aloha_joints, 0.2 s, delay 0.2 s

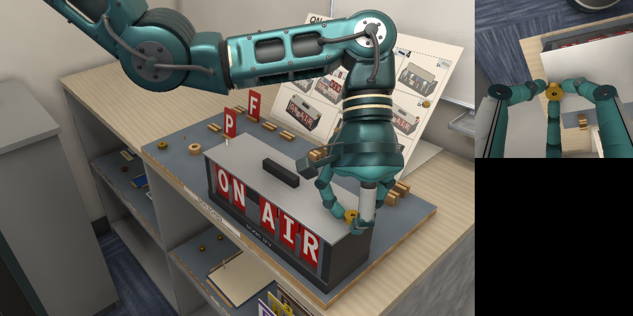R joints 23 35 62 -40 -96 -94, 503 -253 152, 0 1 -100, 40 92 0, 26, tips 0 -21 152, 18 10 152, -19 11 152. Torso joints 830. Base. Camera 220 -598 555, 25 78 -57, 94 -34 -6
[0.399, 0.618, 1.074, -0.697, -1.678, -1.641, 0.18, 0.000, -0.021, 0.152, 0.018, 0.010, 0.152, -0.019, 0.011, 0.152, 0.830, 0.000, 0.000, 0.000]

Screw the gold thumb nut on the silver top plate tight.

[0.460, 0.420, 1.421, -0.385, -1.261, -2.543, 0.19, 0.000, -0.021, 0.151, 0.020, 0.011, 0.152, -0.019, 0.011, 0.152, 0.830, 0.000, 0.000, 0.000]
